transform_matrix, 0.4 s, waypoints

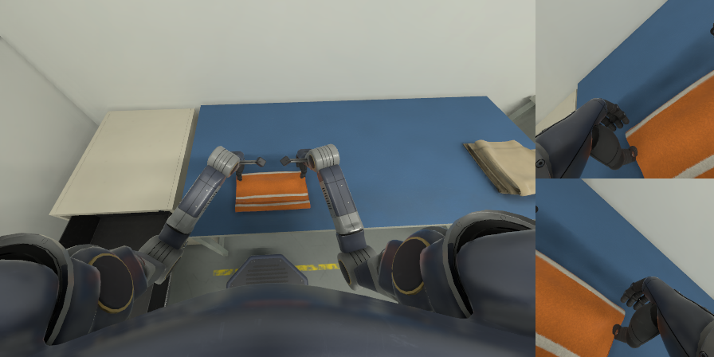R 486 -158 282, -7 0 -100, 100 1 -7, 41, tips 15 19 124, 21 75 125, 4 75 125, -13 76 122, -28 78 109. L 487 87 283, -7 1 -100, -100 2 7, 42, tips 15 -18 124, 21 -75 125, 4 -75 125, -13 -76 122, -27 -77 110. Base. Head -3 60. Camera 100 -4 904, 49 -2 -87, -5 -100 0
right matrix: -0.008 0.997 -0.075 0.486 1.000 0.007 -0.002 -0.158 -0.002 -0.075 -0.997 0.282; gripper: 0.041; thumb: 0.015 0.019 0.124; index: 0.021 0.075 0.125; middle: 0.004 0.075 0.125; ring: -0.013 0.076 0.122; little: -0.028 0.078 0.109
left matrix: -0.017 -0.997 -0.073 0.487 -1.000 0.016 0.008 0.087 -0.007 0.074 -0.997 0.283; gripper: 0.042; thumb: 0.015 -0.018 0.124; index: 0.021 -0.075 0.125; middle: 0.004 -0.075 0.125; ring: -0.013 -0.076 0.122; little: -0.027 -0.077 0.110
base: 0.000 0.000 0.000
head: -0.051 1.051

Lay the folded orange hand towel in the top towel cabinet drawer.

right matrix: 0.005 0.993 -0.120 0.501 1.000 -0.004 0.003 -0.157 0.002 -0.120 -0.993 0.274; index: 0.021 0.074 0.125; ring: -0.012 0.075 0.122
left matrix: -0.003 -0.993 -0.120 0.501 -1.000 0.003 0.001 0.087 0.000 0.120 -0.993 0.275; middle: 0.004 -0.074 0.125; ring: -0.012 -0.075 0.122; little: -0.028 -0.077 0.110
